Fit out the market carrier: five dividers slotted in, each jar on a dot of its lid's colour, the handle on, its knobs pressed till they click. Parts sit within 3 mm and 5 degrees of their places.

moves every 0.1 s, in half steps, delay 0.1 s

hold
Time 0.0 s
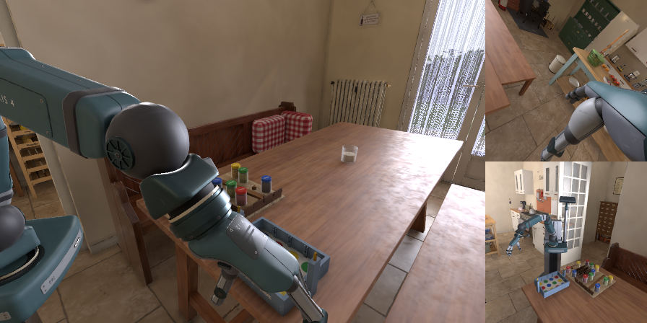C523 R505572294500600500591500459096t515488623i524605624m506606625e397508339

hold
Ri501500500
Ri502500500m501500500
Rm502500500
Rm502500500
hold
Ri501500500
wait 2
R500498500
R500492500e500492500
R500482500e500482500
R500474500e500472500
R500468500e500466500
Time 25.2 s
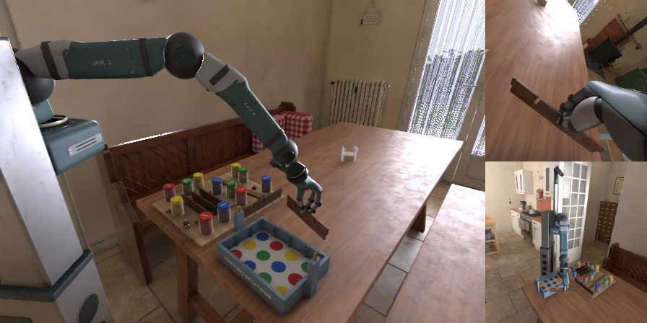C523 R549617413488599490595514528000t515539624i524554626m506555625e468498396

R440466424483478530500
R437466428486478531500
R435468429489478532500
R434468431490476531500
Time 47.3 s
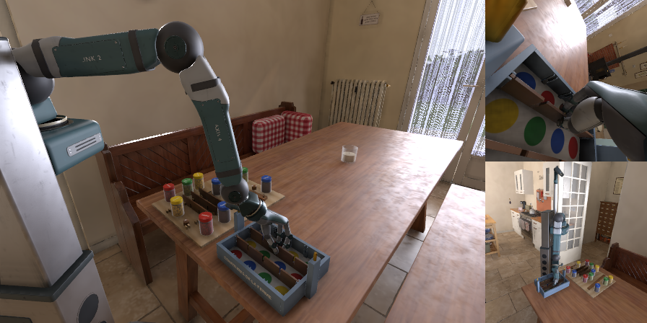C523 R524632388513595472591501542000t514539624i525551625m506556625e468496386

hold
R502502499
hold
R500500500
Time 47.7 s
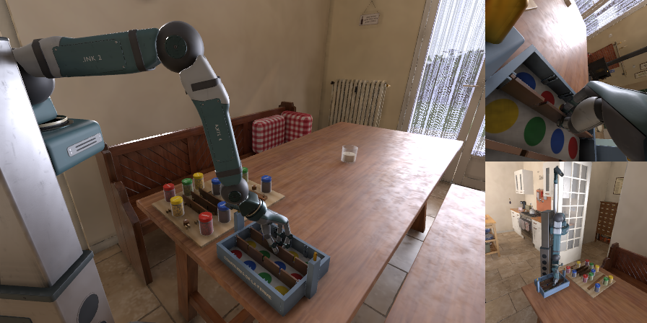C523 R524632388513595472591500543000t513539624i524552626m506556625e468496386

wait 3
Rt506514495
Rt503507498i500498499m500496498
Rt500499500i500501500m500501500
Rt500498500i500503500m500503500
Rt500496500i500504500m500504500
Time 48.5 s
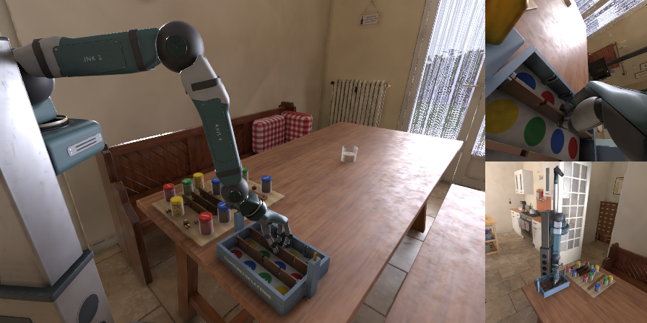C523 R524632388513595472590501543001t513538625i524552626m506557625e468496386

Rt501493500i500513501m500508500
Rt502493500i500509500m500506500
Rt502496500m500502500
hold
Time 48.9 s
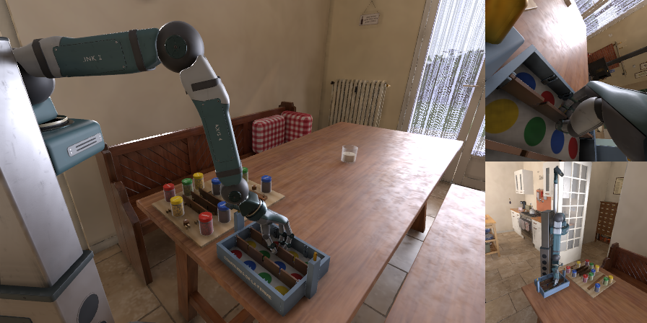C523 R524632388512595472591501542016t514532625i524562626m506564625e468496386

hold
hold
R500496500
R499488498i500499500
R499468498
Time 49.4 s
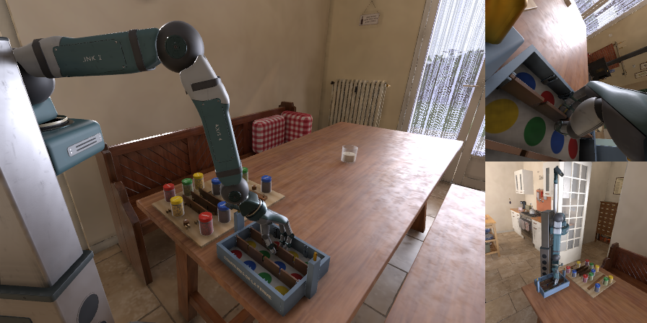C523 R524632388512595472591501542017t515531625i524563626m506563625e468496386

R498442501
R492424515501498502500
R479416536504496503500
R466434560505494502500
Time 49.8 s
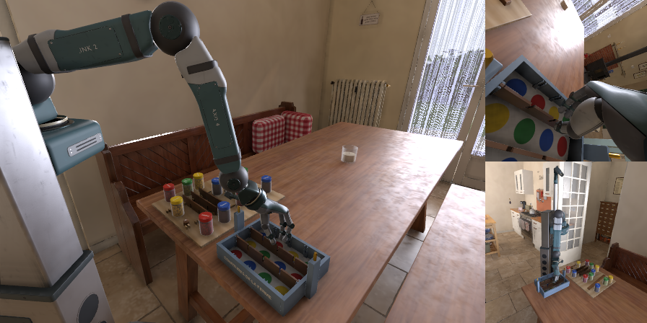C523 R524621389513595472590501543017t515531625i524562626m506563625e466485386

R453462579508492503500
R443486591509490505500
R435500592509490505500
R432504590509490505500
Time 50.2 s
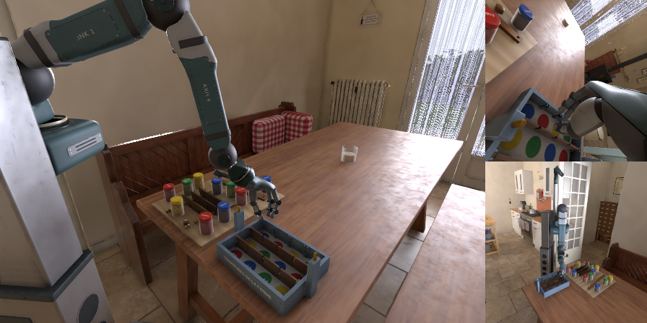C523 R515612404512597478588500548017t515531625i524562626m506563625e461475395

R426506588509490505500
R423506585509490505500
R419506580509490505500
R414506576509490505500
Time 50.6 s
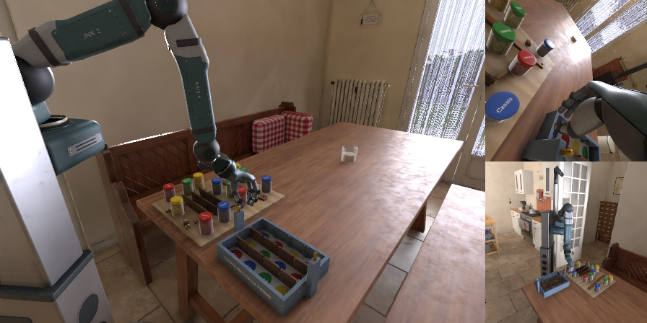C523 R499613422510598484584500554017t515531625i524562626m506563625e458473407

R410506571509490505500
R405506567510490506500
R403506561508488507500
R399508554508488507500
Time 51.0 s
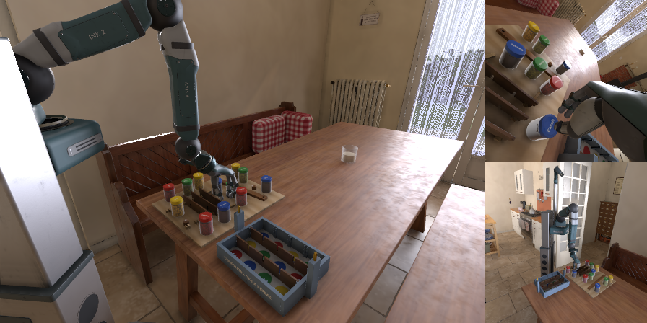C523 R481614436508599492580499560017t515531625i524562626m506563625e452473419

R397508549508490507500
R402508540508490507500
R413508532506490508500
R439512520
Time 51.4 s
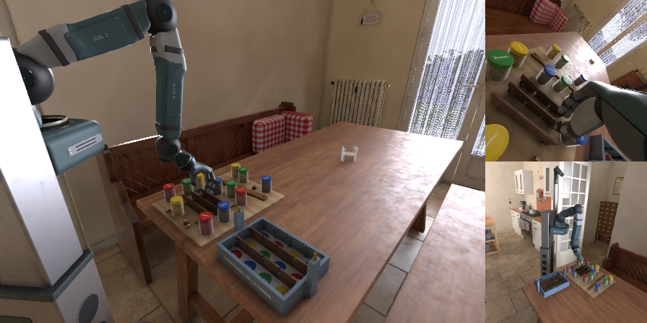C523 R460615446503600497575499566017t515531625i524562626m506563625e446475430

R468520511502498504500
R487520506
R495514503
R499506503500500500500
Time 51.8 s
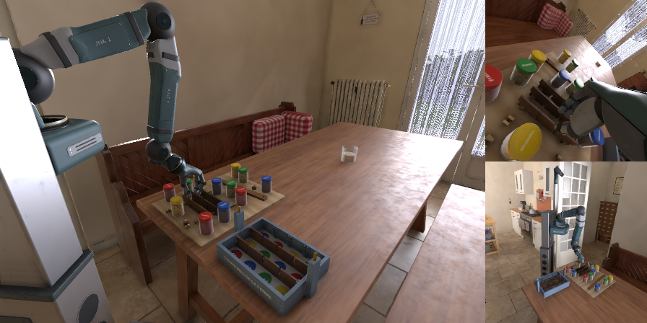C523 R452619449500600499573500569017t515531625i524562626m506563625e443479436

R498504501
hold
hold
hold
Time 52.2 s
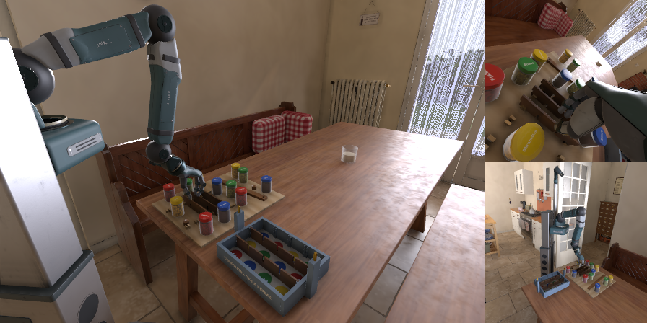C523 R452620449500600499573500569017t515531625i524562626m506563625e443480436

R501508502
R499518503
R498530505502498499500
R498536505
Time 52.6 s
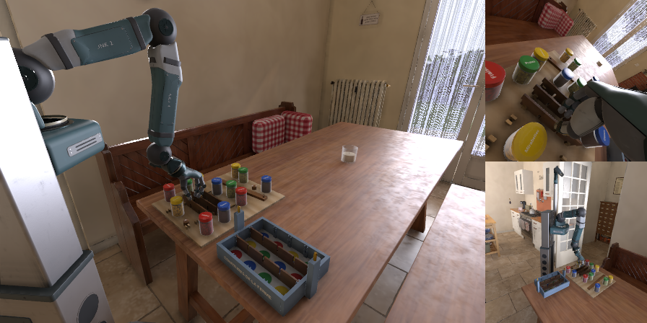C523 R452622449500600499573500569017t515531625i524562626m506563625e443482437

R499536503
R500530500500500500500
R499524498
R502516499
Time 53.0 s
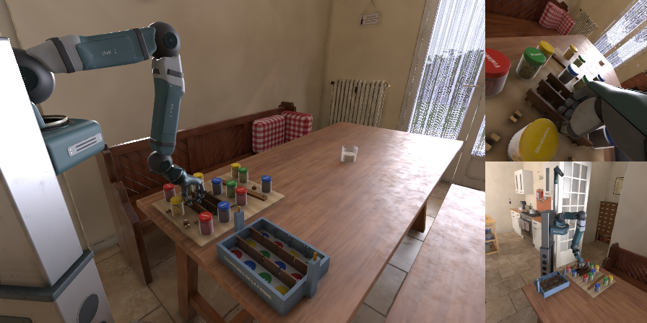C523 R451629450501600500572500569017t515531625i524562626m506563625e445489439

R500508500
R500502500
hold
Rt500506500i500494500m501495500
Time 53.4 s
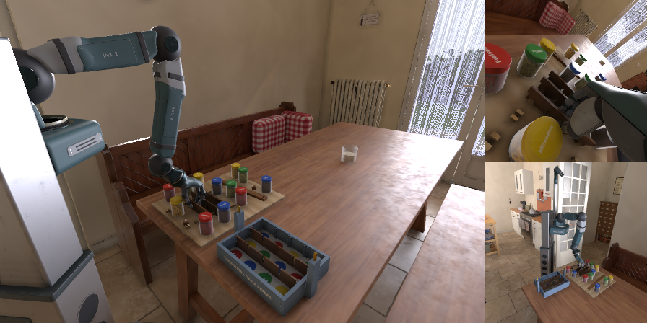C523 R451631450501600500572500569017t515531625i524562626m506563625e445492439

hold
Ri500493500m500495500
Rt500505500i500493500m500494500
Rt500505500i500494500m500495500
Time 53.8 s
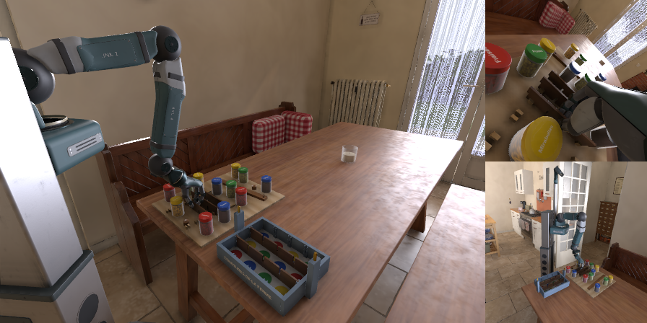C523 R451631450501600500572500569006t515536625i524556626m506558625e445492439

Rt500505500i500498499m500494500
Rt500503499i499494498m500499499
Rt501508497i498492497m499497498
Rt501513495i498491497m499495497
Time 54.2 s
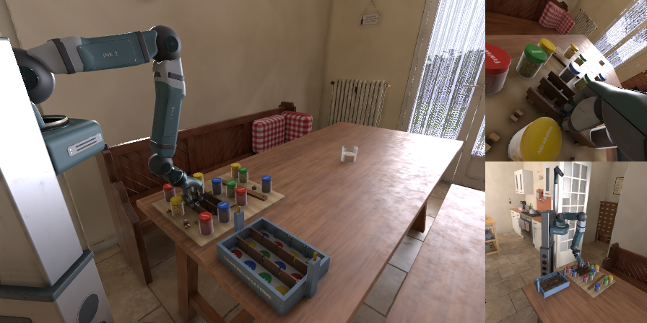C523 R452631450501600500572499569002t515537625i524553626m507554626e445492439

Rt502516494i498492497m499495497
hold
Rt501514495m500496498
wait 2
R497488499
R499474498
R503450496499502503500
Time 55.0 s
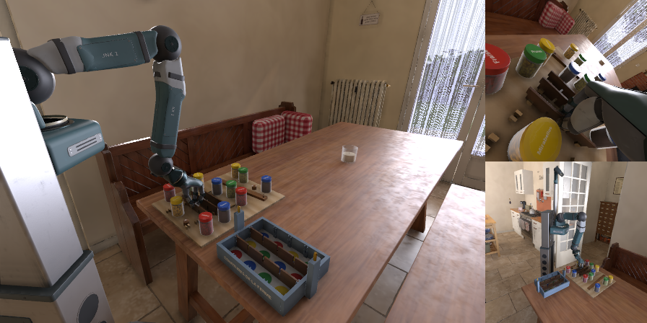C523 R452630450501600500572499569000t515537625i525552626m506553625e445491439

R509434496500506504500
R528430489500516509500
R546440480498526514500t503515495i499496499
R556458474498532519500
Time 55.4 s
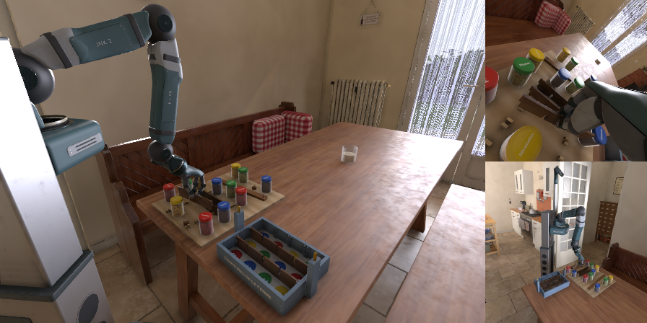C523 R454618449498600500576502565000t513537625i524549625m506554625e444477434

R560472472499534521500
R558480468498536519500
R559480466500534518500
R557480462500534518500t504515495i498495498
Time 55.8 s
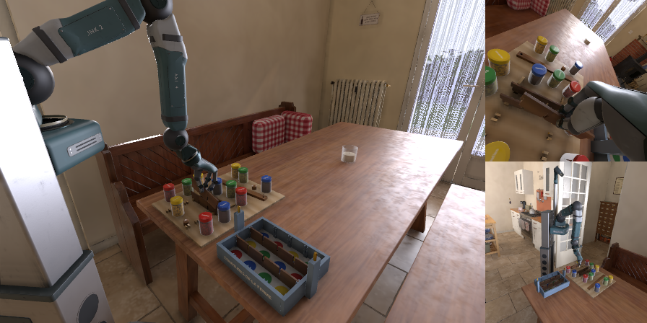C523 R465611443484599501588514544000t514537625i525551626m506554625e446468424

R556480460500534518500
R556482458500534518500
R554482455499534516500
R553482453499536516500
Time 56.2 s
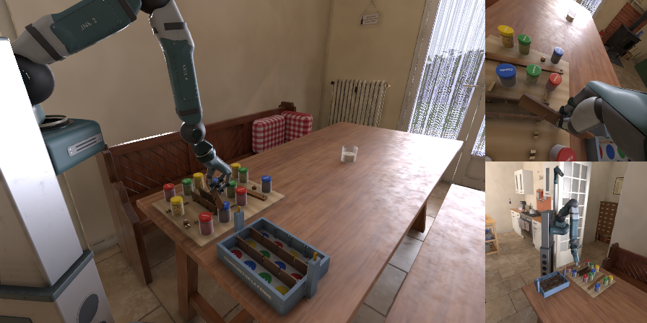C523 R476607436472596506594526521000t514537625i524550626m506554625e448463415

R552482451499536516500
R551482449499536516500
R550480446499534516500
R549480444501534515500
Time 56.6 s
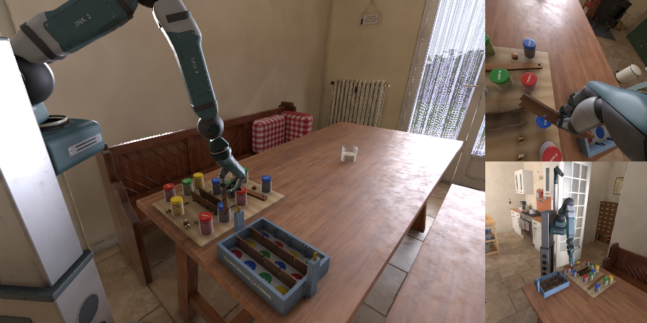C523 R486603427463592515592538497000t514537625i524550626m506554625e451462406

R546482443501536515500
R543482442501536515500
R543482440499534516500
R541484437499534516500
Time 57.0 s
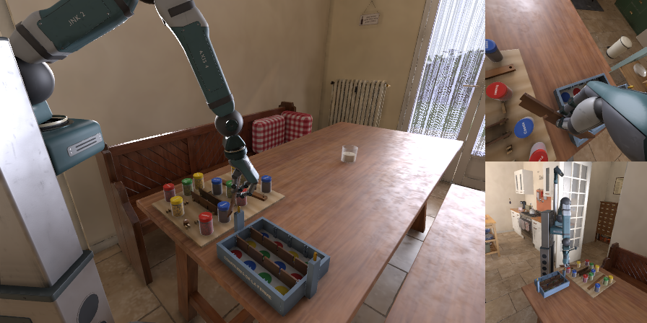C523 R496599416458587525584548473000t514537625i524550626m506554625e453461398

R538488436501536515500
R535496435501536515500
R534510435501534515500t505515494m499494497
R529538440500532513500
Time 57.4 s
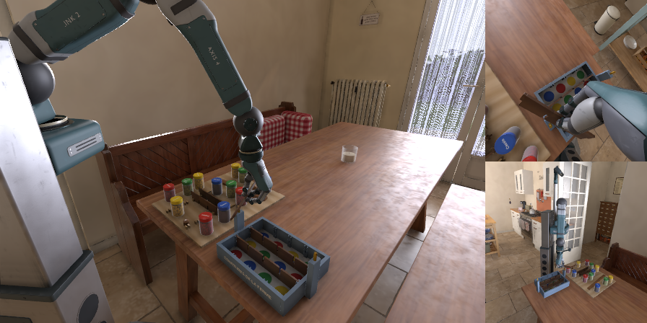C523 R504596403456582536568557453000t514537625i524550626m506554625e456464389

R524566449499528512500
R514580469499516507500
R506578488499506503500
R499560498
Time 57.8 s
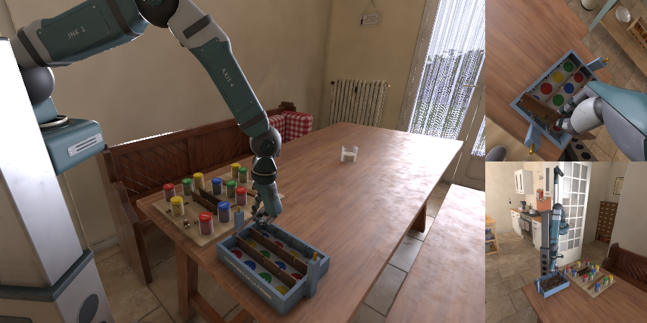C523 R509608393457579544553562442000t514537624i524550626m506554625e463476383

R498540501
R500520500
R500510500
R500504500
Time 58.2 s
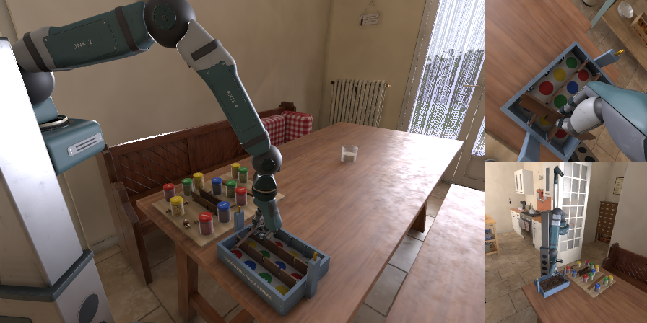C523 R509617392457579544552562441000t514537624i524550626m506554625e466484383

hold
R501502502
hold
hold
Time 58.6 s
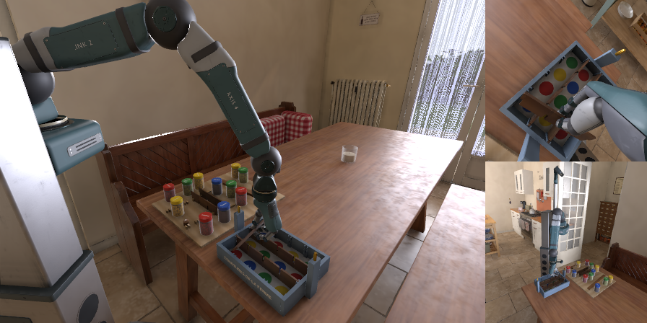C523 R509618392457579544552562441000t514537624i524550626m506554625e466485383

hold
R500500500499504503500
R502500499500506504500
R502502499500508509500
